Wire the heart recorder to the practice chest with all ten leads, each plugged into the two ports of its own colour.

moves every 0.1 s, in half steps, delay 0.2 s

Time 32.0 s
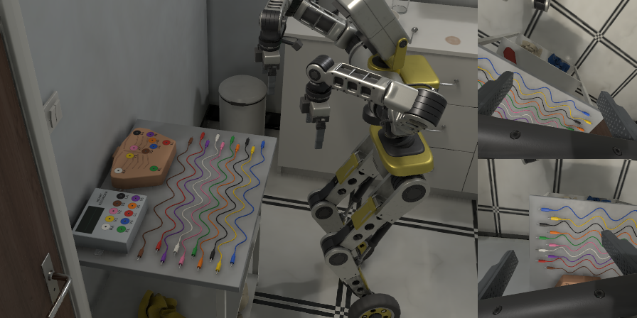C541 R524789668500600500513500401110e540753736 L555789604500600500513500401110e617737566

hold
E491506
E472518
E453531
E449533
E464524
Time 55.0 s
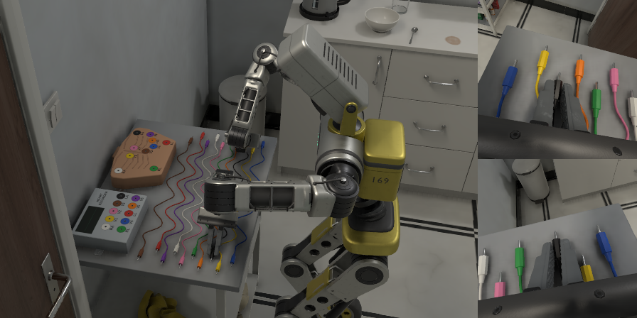C541 R509859683514567573598501479011e525785699 L484859551487567427401499517011e492782532

R467428499477516521500 L478430515529484508500e521450451
R457430498477518521500 L471432520530484510500e520460457
R447434497477518521500 L463436525530484512500e518468467
R439444499477518521500 L454442531530484512500
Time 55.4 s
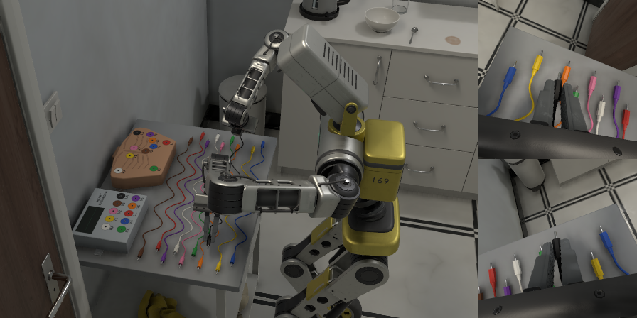C541 R505845682511578561594511469011e534777707 L481846553489579439401490505011e496772521

R433450499477518523500 L450450533530484510500
R427458498477516523500 L447456536530484510500
R423462497477516523500e497484492 L443462538530484510500
R421470497477518521500 L439468539530484512500
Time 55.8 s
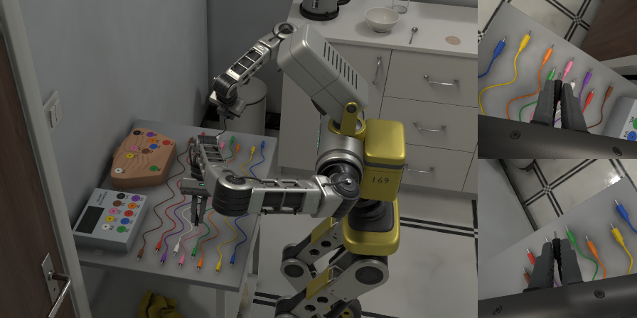C541 R492832682505589545586519453011e539772709 L472833559488589457402483490011e499766516

R419474497477518523500 L437474541532484512500
R419480497477516523500 L435478544532484512500e495502511
R417484498477516523500 L436484545530484512500e494502515
R417490498477518523500 L434488546530484512500
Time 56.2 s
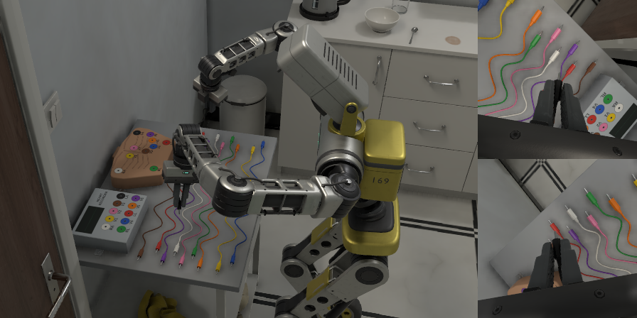C541 R475825681494596529576523439011e537771707 L459825568485596477406479474011e499767516

R415494496477518523500 L433494544530484510500
R415500496477518523500 L433498544530484512500
R415504496477516523500 L434504546530486512500
R415508498477516523500 L434508546530486512500
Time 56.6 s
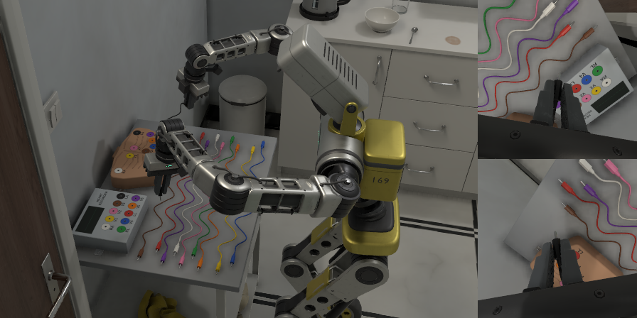C541 R457822681481597513563523425011e533772704 L445822577479598496412480458011e497769520

R415514498477518523500e475520477 L433514544532484512500e489524522
R417520496477518523500e474520475 L435520544532484512500
R419526495477518523500 L439526543530484512500
R423536497477518523500 L443536540530484512500
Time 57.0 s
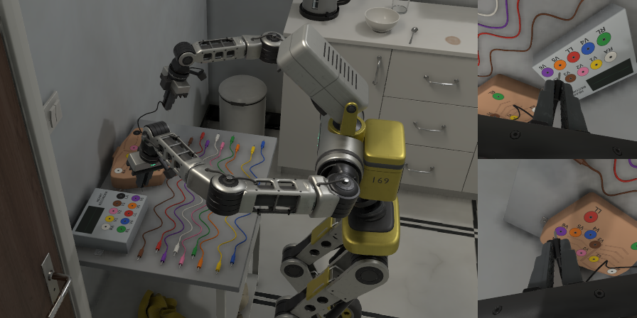C541 R439824680465594500549518414011e527777700 L430824587471594515419484444011e495774525

R429544496477518523500 L447546538532484512500
R441550496479516521500 L456550531530484510500
R457554494480514519500 L469550525525486509500
R471548496484510516500 L482546517519490507500
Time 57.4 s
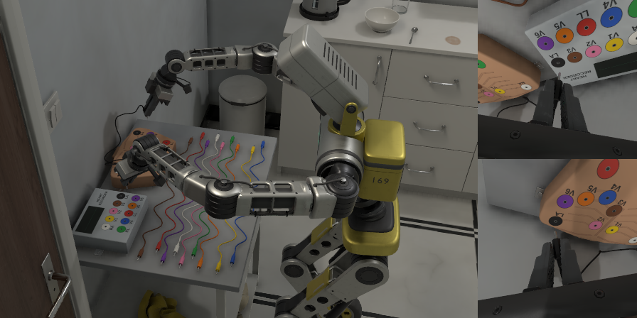C541 R422830679449586490534509406011e521784694 L418832596460586532428492431011e493783529

R483538496490508512500 L489536510515492506500
R493522497493506507500 L494522503509496505500
R500510498
hold
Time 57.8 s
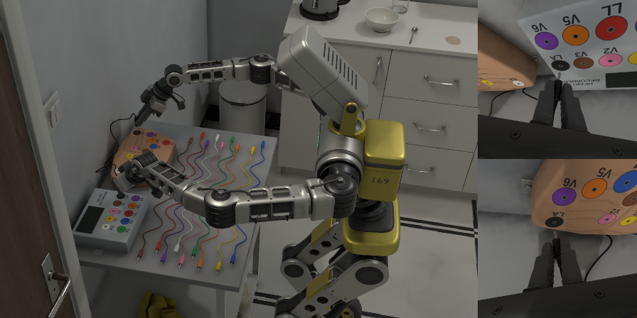C541 R415840679439578485525501403011e520793692 L412841600453578541434500425011e492791529

R500500500
hold
hold
R500506500 L500504500
R500512502 L500508502
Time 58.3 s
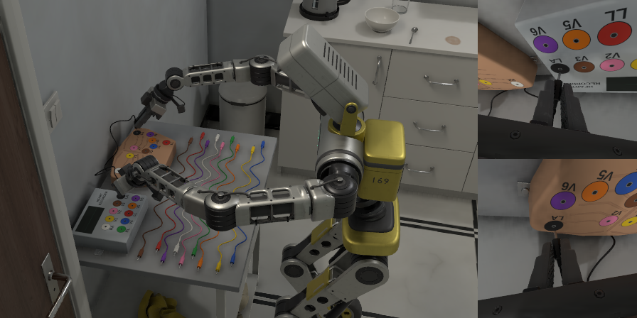C541 R415842679438577485524500403011e520794693 L412842600452577542434500425011e492792529

R500514502 L500510502
R500512500 L500510500
R500512498 L500514500
R500514500 L500514500e500500502
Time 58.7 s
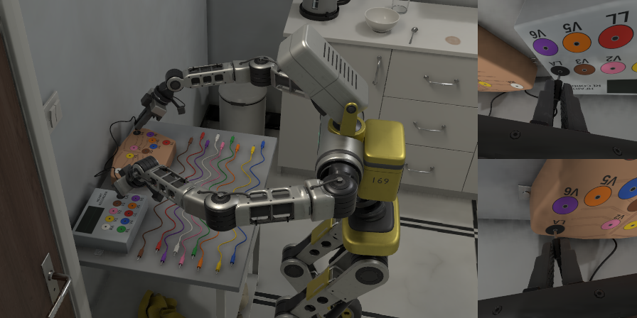C541 R415843679438577485524500403011e520795693 L412843600452577542434500425011e492792529

L502512500
hold
R500510500 L502508500500500498500
hold
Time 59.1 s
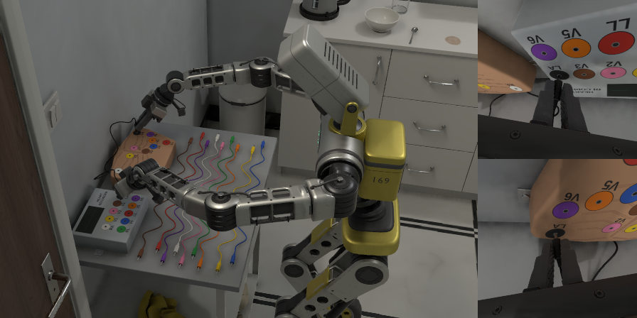C541 R415845679437576485524500403011e520795692 L412845600451576542434500425011e492793529

R500512500 L502508500
R502520500501500496500 L502516500497500496500
R502530502501500494500 L502528500497500494500
R504536501501500494500 L504534497495500493500
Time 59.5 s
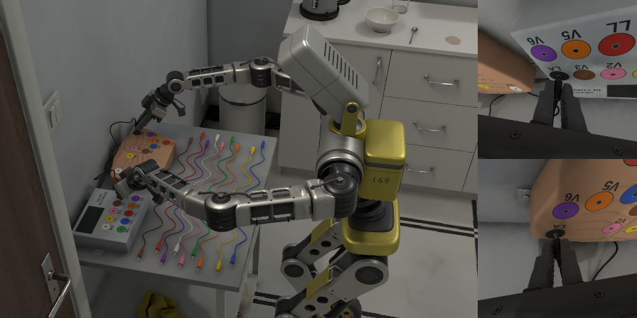C541 R415845679437576485524500403011e521795693 L412845600451576542434500425011e492793529

R506544501503500492500 L506540497
R506542501503498490500 L506538497493500493500
R506532501 L506532497
R504522501501500492500 L504522497495500493500
